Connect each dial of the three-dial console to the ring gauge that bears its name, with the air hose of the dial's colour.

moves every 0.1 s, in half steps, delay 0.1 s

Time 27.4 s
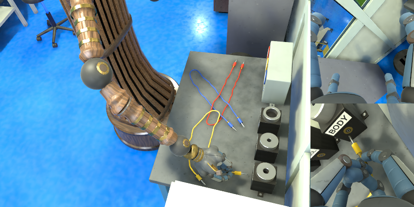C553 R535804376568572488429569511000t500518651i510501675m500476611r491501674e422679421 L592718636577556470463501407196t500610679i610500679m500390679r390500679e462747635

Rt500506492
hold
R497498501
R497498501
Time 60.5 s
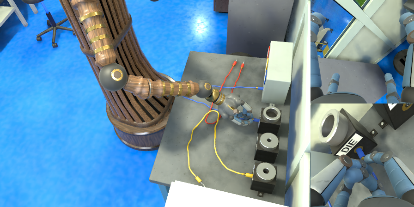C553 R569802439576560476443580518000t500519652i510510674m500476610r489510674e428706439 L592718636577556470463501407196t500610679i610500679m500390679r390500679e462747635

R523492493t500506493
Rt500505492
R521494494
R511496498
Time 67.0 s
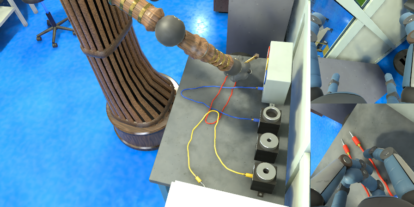C553 R570807521526576559469565431000t500519651i517500679m500476609r483500679e487672456 L593718636577556470463501407196t500610679i610500679m500390679r390500679e462747635

R509528524
R503522510t500506492e494536517
R499518504e494532513
R498510499e497518509
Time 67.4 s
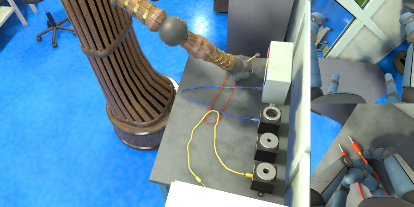C553 R573814526526577559469564430000t500519651i517500679m500477609r483500679e489679464 L593719636577556470463501407196t500610679i610500679m500390679r390500679e462747635

Re501508509
R497500501i501502501r499502501
Ri501503502r499503502
Rt500505495i491503498r509503498
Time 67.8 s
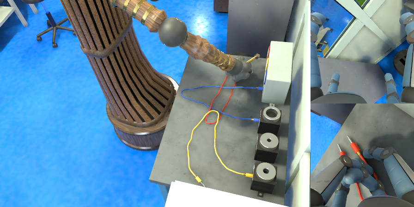C553 R573814526526577559469564430000t500519650i517499678m500476609r483499678e489681464 L593718636577556470463501407196t500610679i610500679m500390679r390500679e462746635

Rt500505496i483501490r517501490
hold
Rt500505496i488500491r512500491
Ri487501491
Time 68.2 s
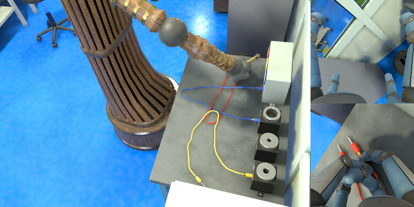C553 R573814526526577559469564430000t500518652i510500676m500476609r490500675e489681464 L593719636577556470463501407196t500610679i610500679m500390679r390500679e462747635

Rt500506492i486501491r511501493
hold
Ri485501490
hold
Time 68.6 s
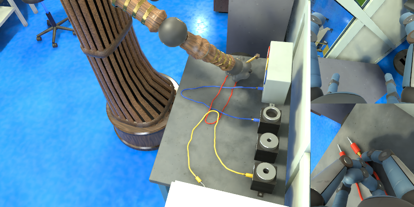C553 R573814526526577559469564430000t500519650i510501675m500476609r491500675e489681464 L593718636577556470463501407196t500610679i610500679m500390679r390500679e462747635

Ri484501489
Rt500505495
hold
Rt500505496
Ri496499500r514500492
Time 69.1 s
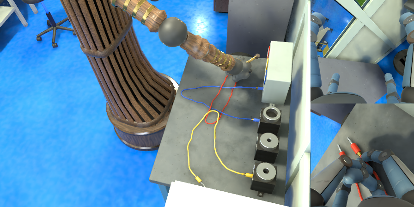C553 R573814526526577559469564430000t500519651i510501675m500476609r491501675e489681464 L593719636577556470463501407196t500610679i610500679m500390679r390500679e462747635

Rt500504496r517500488
Rt500505495i483499489r517500489
Rt500506492r516500488
Rr516500488
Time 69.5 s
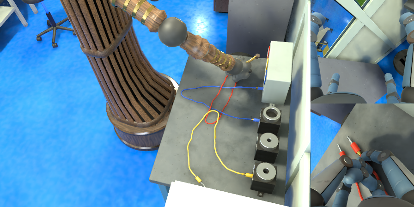C553 R573814526526577558469564430000t500518652i510500676m500476610r494500673e489681464 L593718636577556470463501407196t500610679i610500679m500390679r390500679e462747635

hold
hold
hold
Rt500505495
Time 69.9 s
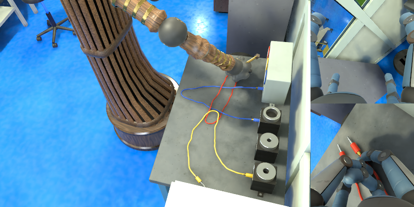C553 R573814526526577559469564430000t500519650i510500676m500476609r494499673e489681464 L593719636577556470463501407196t500610679i610500679m500390679r390500679e462747635

Ri483499489
Rt500505496
hold
Rt500505496r516501488
hold
R498486499t500506492
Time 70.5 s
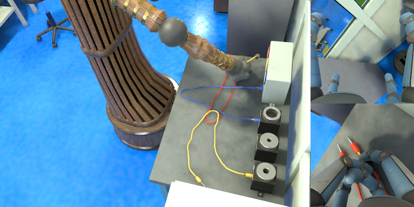C553 R573814526526577559469564430000t500518652i510500676m500477610r494499673e489681464 L593719636577556470463501407196t500610679i610500679m500390679r390500679e462747635

R497474501
R499460504
R499450508
R499454508
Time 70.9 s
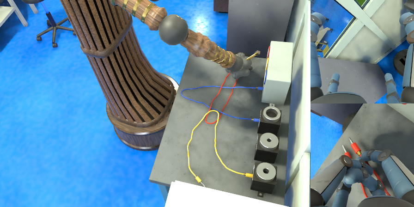C553 R573808527527577558469564430000t500519650i510500676m500476609r494499673e490676462 L593719636577556470463501407196t500610679i610500679m500390679r390500679e462747635

R498468506t500505495
R497484503
Rt500505496
Rt500505496
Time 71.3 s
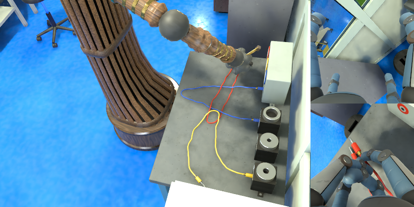C553 R573802528526577558469564430000t500519651i510500676m500476609r494499673e491669459 L593719636577556470463501407196t500610679i610500679m500390679r390500679e462747635

R498498499t500504496
Rt500505495
Rt500506492
Rt500506492
R498498499500502500500
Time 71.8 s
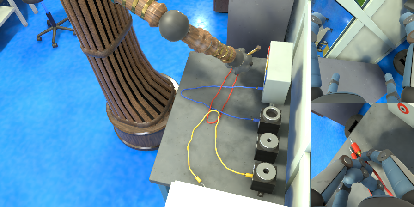C553 R573802528526577558469564430000t500519651i510500676m500476609r494499673e491670459 L593719636577556470463501407196t500610679i610500679m500390679r390500679e462747635

R497498501503506499500
R497496501503514499500
R497496503503524499500t500505495
R496494505501534496500
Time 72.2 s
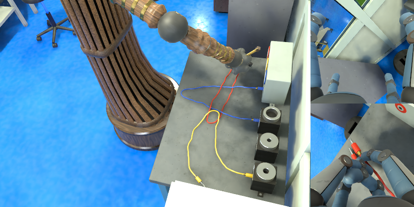C553 R573802528530576558465565432000t500519650i510500676m500476609r494499673e490670458 L593719636577556470463501407196t500610679i610500679m500390679r390500679e462747635

R494494506502540494500t500505496
R494494506504544495500
R494496506505546497500t500505496
R496496507503546497500t500505495
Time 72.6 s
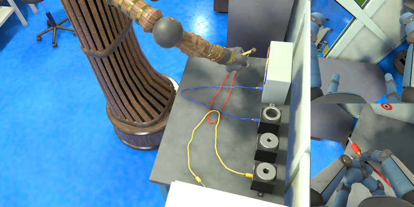C553 R573801529548574548449567447000t500519652i510500676m500476609r494499673e484672452 L593718636577556470463501407196t500610679i610500679m500390679r390500679e462747635

R497496509501546496500t500506493e470544494
R497498509503546499500t500506492e472550501
R497498509503546499500
R497496509500546500500
